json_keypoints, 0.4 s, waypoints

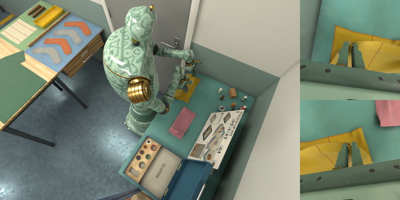R 366 -9 101, 35 -24 -90, -54 -84 2, 9. L 450 135 101, 36 -24 -90, -54 -84 1, 9. Base. Camera 125 -658 1288, -4 44 -90, 100 -3 -6
{"right": {"points": [323.6, 19.6, 209.3, 373.6, 3.0, 100.5, 357.8, -21.7, 101.0]}, "left": {"points": [407.0, 164.5, 209.0, 442.2, 122.9, 101.1, 458.1, 147.4, 100.8]}, "base": [0.0, 0.0, 0.000]}

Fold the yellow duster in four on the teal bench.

{"right": {"points": [330.9, 13.6, 203.6, 377.2, -2.3, 93.4, 364.0, -23.2, 93.6]}, "left": {"points": [414.4, 159.6, 203.6, 448.3, 121.9, 94.2, 461.7, 142.5, 94.0]}}
